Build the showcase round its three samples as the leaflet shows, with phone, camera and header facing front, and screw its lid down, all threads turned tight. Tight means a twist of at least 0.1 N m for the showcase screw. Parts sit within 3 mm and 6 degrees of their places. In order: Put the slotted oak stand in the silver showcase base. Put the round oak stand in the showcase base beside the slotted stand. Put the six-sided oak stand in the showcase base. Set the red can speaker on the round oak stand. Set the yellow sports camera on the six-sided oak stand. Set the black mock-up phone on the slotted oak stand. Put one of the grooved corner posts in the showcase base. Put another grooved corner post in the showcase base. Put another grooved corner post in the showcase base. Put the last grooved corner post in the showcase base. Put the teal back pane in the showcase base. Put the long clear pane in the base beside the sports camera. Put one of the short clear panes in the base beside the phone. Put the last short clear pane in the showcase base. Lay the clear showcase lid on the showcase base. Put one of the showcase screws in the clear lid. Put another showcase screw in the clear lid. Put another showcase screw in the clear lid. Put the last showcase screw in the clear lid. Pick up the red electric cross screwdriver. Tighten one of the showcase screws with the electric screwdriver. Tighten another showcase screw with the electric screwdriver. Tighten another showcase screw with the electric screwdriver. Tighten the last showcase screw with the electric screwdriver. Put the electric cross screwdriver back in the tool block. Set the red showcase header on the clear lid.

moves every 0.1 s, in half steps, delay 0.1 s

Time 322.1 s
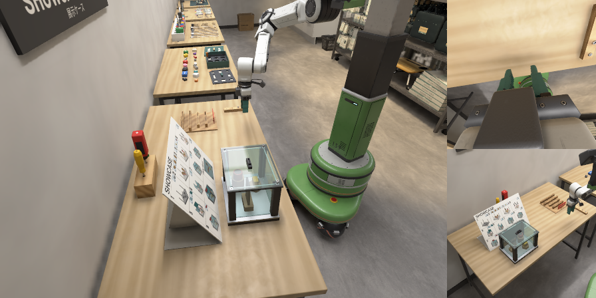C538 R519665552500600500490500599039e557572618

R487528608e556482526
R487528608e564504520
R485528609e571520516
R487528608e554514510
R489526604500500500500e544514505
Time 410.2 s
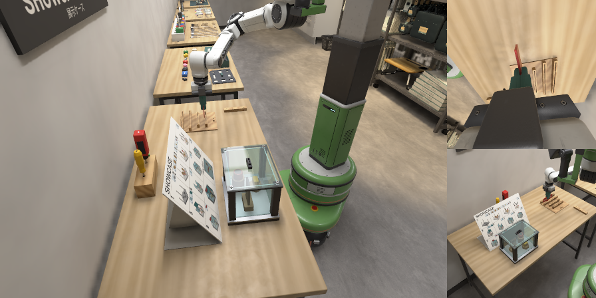C538 R467650528500600500401500490003e513571598

R480480391
R489480389e422508423
R499480390
R512478390
R525478391
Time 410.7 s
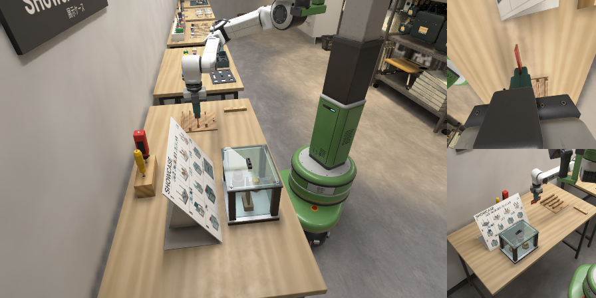C538 R463644498500600500400500490003e491575578

R540478395
R552480401
R561480407e463508418
R567480412
R571480414
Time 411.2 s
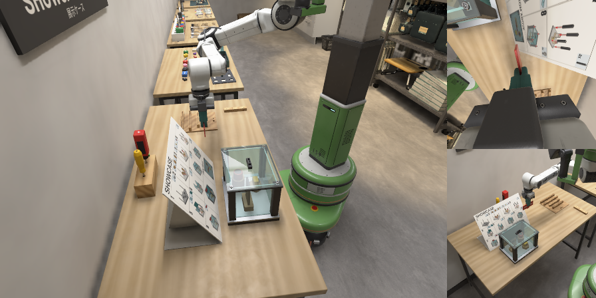C538 R474639470500600500400500490003e479578556

R573482413
R573482413
R571482414e484504396
R571480414e488498392
R571480414
